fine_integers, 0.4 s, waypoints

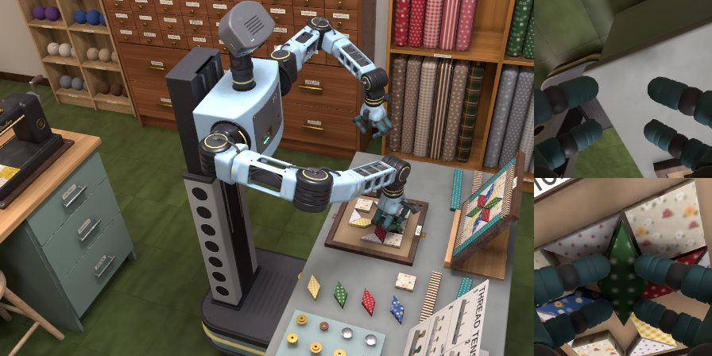R 498 -23 34, 0 0 -100, -39 -92 0, 15, tips 19 -16 109, 19 15 110, -19 15 109, -19 -15 109. L 349 341 85, 0 0 -100, 92 -39 0, 30, tips 19 23 109, 19 -23 109, -19 -23 109, -19 24 110. Base. Camera 704 -1212 1250, -35 68 -64, 92 38 -10
49773,-2320,3368,-30776,6221,-42,1453,1855,-1553,10946,1857,1519,10975,-1857,1543,10910,-1857,-1545,10923,34933,34121,8511,-26150,-17406,45,2995,1851,2291,10889,1857,-2324,10940,-1857,-2302,10946,-1857,2358,10958,0,0,0

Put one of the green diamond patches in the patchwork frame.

49820,-2414,2410,-30777,6209,-50,0,1856,-1198,10705,1857,777,10529,-1857,992,10560,-1857,-983,10584,34929,34137,8490,-26155,-17423,-26,3007,1852,2340,10870,1857,-2358,10929,-1857,-2307,10936,-1857,2366,10950,-13,-7,0
